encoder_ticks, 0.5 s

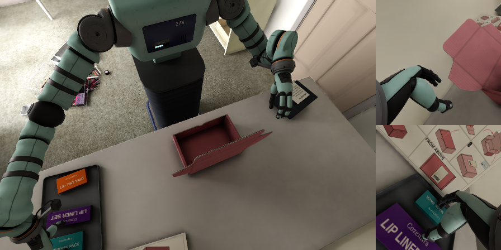R joints 47 60 -7 57 80 -81 20, 611 -550 833, -9 2 -100, 98 -15 -9, 67, tips 13 0 104, 18 79 105, 4 80 105. L joints 32 40 5 136 66 -91 47, 515 212 1000, 51 -19 -84, -79 29 -54, 48, tips 13 -9 104, 18 -70 106, 3 -70 105. Torso joints 178. Base. Camera 656 -141 1473, -38 15 -91, 36 93 0
2586,2730,1972,2695,2954,1132,2273,67,13,0,104,18,79,105,4,80,105,2414,2508,2105,3599,2794,1016,2583,48,13,-9,104,18,-70,106,3,-70,105,178,0,0,2048

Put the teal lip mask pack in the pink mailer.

2605,2717,1978,2659,2918,1206,2220,66,13,-1,104,18,79,105,4,79,105,2414,2509,2105,3600,2795,1015,2584,48,13,-9,104,18,-70,106,3,-69,105,178,0,0,2048
